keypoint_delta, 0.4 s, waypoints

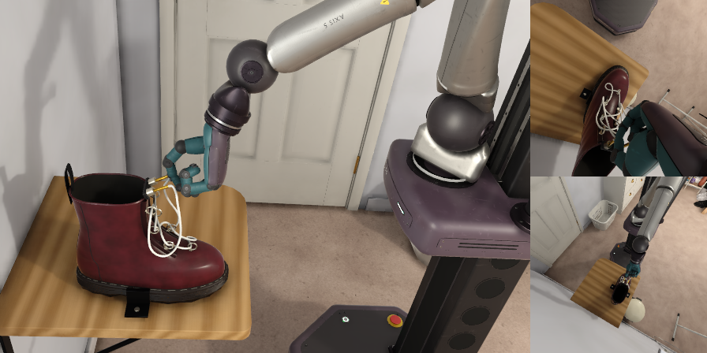R -105 518 679, -86 50 -5, 50 84 -23, 0, tips 18 40 105, 19 50 106, 7 44 67, -9 40 59, -21 40 54. Base. Camera 748, 6 59 81, 99 -11 0

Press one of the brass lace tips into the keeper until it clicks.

R499501501498495500502503498t501506498i501495498m500501496r500501497l500501498 B500500500
